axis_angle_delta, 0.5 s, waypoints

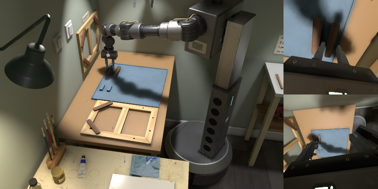R 571 31 452, 0 0 -100, -79 -61 0, 110. L 650 310 63, 0 0 -100, 88 47 0, 36. Base. Camera -615 1512 1163, 49 -61 -62, -78 -63 1

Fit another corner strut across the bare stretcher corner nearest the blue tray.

right position: 0.0 0.0 0.0
left position: 0.1 0.0 -2.7; rotation: -0.67 -0.29 -0.68 0.5
base: 0.0 0.0 0.0
